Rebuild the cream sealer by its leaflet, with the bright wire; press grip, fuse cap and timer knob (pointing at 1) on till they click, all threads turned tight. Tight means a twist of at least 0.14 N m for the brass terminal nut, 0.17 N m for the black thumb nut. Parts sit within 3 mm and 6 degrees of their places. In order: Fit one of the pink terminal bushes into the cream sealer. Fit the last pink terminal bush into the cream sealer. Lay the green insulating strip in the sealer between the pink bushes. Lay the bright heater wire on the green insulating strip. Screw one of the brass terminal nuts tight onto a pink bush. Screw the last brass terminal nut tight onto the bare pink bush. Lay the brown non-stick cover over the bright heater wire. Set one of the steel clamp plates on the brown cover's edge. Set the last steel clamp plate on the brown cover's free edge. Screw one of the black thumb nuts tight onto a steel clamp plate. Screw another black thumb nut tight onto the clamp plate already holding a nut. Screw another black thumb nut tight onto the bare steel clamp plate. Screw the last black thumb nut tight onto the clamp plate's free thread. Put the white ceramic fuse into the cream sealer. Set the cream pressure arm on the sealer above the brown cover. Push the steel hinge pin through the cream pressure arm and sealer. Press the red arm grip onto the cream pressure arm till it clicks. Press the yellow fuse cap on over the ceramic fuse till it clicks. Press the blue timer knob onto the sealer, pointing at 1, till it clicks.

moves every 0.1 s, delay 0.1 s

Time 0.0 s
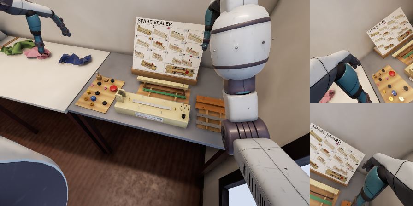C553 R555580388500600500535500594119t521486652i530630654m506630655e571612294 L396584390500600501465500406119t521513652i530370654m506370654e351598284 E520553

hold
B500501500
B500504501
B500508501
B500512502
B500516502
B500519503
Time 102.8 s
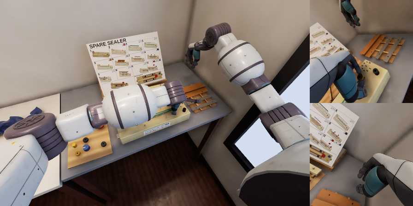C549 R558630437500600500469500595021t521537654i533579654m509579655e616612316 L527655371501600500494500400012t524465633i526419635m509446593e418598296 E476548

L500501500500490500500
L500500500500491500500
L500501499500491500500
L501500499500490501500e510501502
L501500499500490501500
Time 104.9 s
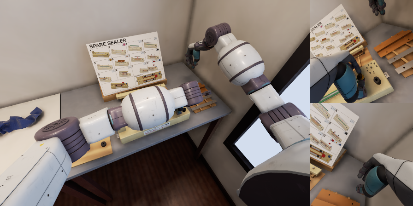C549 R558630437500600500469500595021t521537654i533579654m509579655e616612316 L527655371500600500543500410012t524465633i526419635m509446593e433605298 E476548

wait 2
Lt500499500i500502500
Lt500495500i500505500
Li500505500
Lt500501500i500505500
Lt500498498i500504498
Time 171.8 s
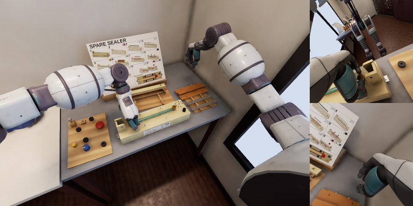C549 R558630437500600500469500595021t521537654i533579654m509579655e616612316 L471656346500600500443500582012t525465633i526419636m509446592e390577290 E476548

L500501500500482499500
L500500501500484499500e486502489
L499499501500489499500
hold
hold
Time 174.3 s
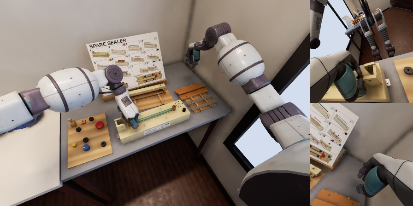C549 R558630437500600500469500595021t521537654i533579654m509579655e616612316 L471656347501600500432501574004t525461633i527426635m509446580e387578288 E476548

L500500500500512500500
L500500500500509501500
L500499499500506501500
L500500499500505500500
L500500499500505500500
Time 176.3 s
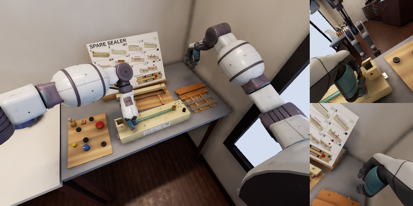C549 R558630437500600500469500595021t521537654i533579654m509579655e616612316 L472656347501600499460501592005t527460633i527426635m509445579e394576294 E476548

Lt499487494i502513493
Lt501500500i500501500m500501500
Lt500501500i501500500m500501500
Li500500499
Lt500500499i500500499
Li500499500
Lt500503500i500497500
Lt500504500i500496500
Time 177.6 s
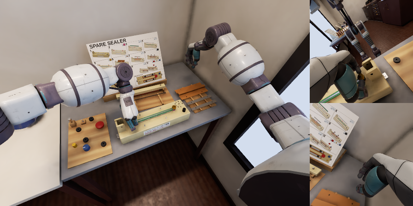C549 R558630437500600500469500595021t521537654i533579654m509579655e615612316 L472656347501600499458501591012t526465633i526419635m509446585e394576294 E476548

L498500499501483500500m499499506e485501489
L499500500500483500500t499499500
L500500500500483500500
L500500500500483499500
L500500501500483499500
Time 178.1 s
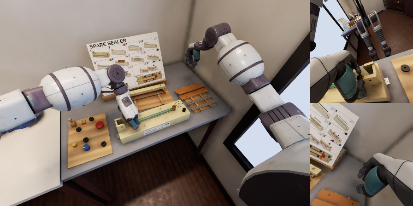C549 R558630437500600500469500595021t521537654i533579654m509579655e615612316 L471656347500600500436500577012t524465633i526419635m508446592e387578289 E476548

L500500500500486499500e489500491
L500500500
hold
hold
hold
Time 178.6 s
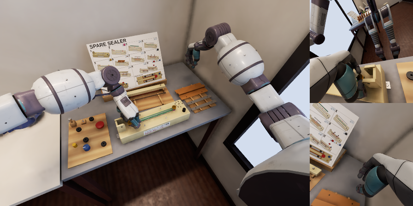C549 R558630438500600500469500595021t521537654i533579654m509579655e616612316 L471656347501600501423500564012t524464633i526419635m508445592e383578285 E476548

Lt500501500i500502500
L500500500i501505500
L501500500i501505500
Li501505500
Li500505500
Li500505500
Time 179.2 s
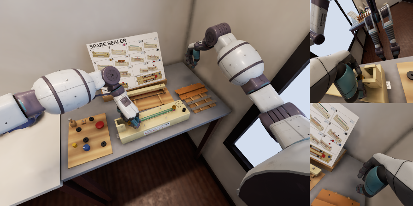C549 R558630438500600500469500595021t521537654i533579654m509579655e615612316 L471656347501600501423501564010t524465633i527424636m508445592e383578285 E476548

Lt501495499i501504498
Lt502484494i503513492m501500497
Lt503475488i505521486m501500496
Lt503474487i505523485
Lt503474487i505524485m500500496
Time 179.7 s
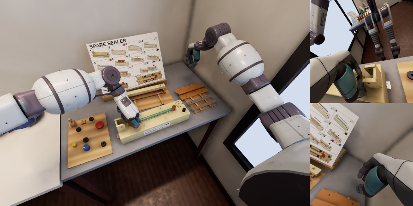C549 R558630437500600500469500595021t521537654i533579654m509579655e615612316 L471656347501600501423501564005t524462632i527427635m509445589e383578285 E476548

Lm500500496
Lm500500496
Lm500500496
L500500500500501501500
L500499500500505501500m500500496
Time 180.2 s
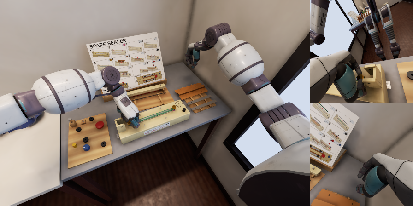C549 R558630437500600500469500595021t521537654i533579654m509579655e615612316 L471656347501600501423501564005t524462632i527427635m509445583e383578285 E476548

L500499500500511500500
L500500500500514500500
L501500500500514500500m500499498
L501499500500514500500
L501499500500514500500
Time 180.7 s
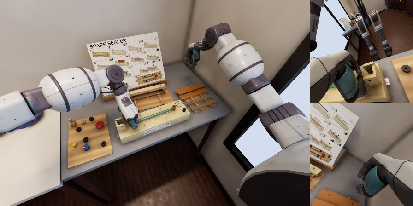C549 R558630438500600500469500595021t521537654i533579654m509579655e616612316 L471656347501600500436501577005t525461632i527427635m509445579e387578288 E476548

L502499500500514501500e512494511
L502499500500514501500
L502499500500511501500
L502499500500508500500
L502499501500506500500
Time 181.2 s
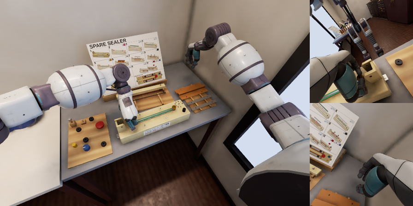C549 R558630437500600500469500595021t521537654i533579654m509579655e615612316 L471656346501600500453501588005t527461632i527427635m509444579e391577292 E476548

L502499501500505500500
L504499501500505501500
L504499501500506501500
L504499501501509501500
L505499501501512500500
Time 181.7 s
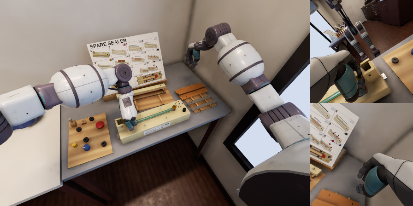C549 R558630437500600500469500595021t521537654i533579654m509579655e616612316 L471657346501600500462501593003t527460632i527429634m509444579e393577293 E476548

L505499501500514500500e512493510
L507498502500514501500
L511496502500515501500t499480490i504519488
L511496502500515501500
L503500500500500500500
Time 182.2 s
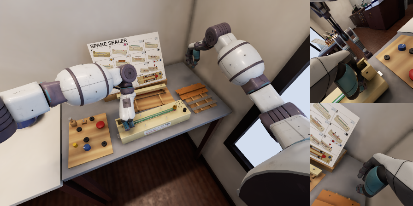C549 R559630437500600500469500595021t521537654i533579654m509579655e616612316 L470657346502600500484500599000t531450629i528436632m509444579e397575296 E476548

Lt497481489i505522487
Li505522486
Lt497480487i505522485
Lt497478486i505523483
L501500501500500500500
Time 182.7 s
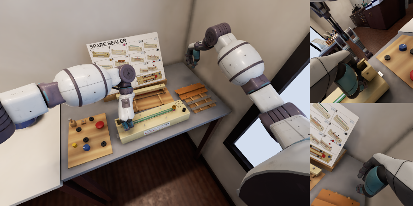C549 R558630438500600500469500595021t521537654i533579654m509579655e616612317 L469657345502600500481500598000t532449631i528437634m509444579e395576295 E476548

Lt497478486
L501501501t498477485i506524482
hold
hold
L500500501500500500500t498477484i506524481
hold
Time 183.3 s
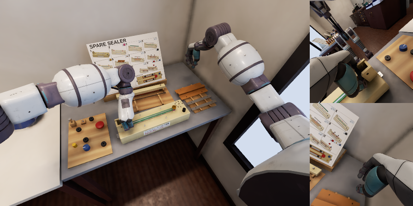C549 R558630437500600500469500595021t521537654i533579654m509579655e616612317 L469657345502600501480500598000t532448633i528437635m509444579e395575295 E476548

Lt498478483i506523481
Lt498479483i506522481
Lt499481484i505520482
Lt497492491i503508490m500501504
Lt494510499i499488498m500500507
L500500500t493522500i497477501m500502510
Lt493523502i497475503m499501510
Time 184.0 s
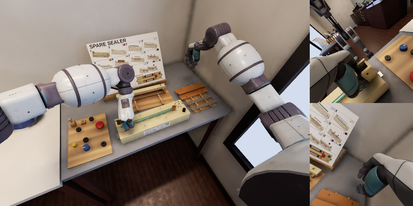C549 R558630437500600500469500595021t521537654i533579654m509579655e616612316 L468657345502600501479500598000t532448630i528435633m509445582e394576294 E476548

Lt495517502i498482503m499500507
L500501500500500500500t498505501i499492501
L501501501499496501500t499499500i500502500
L502502502499491501500t500496499i500506499
L502501501500488501500t501497500
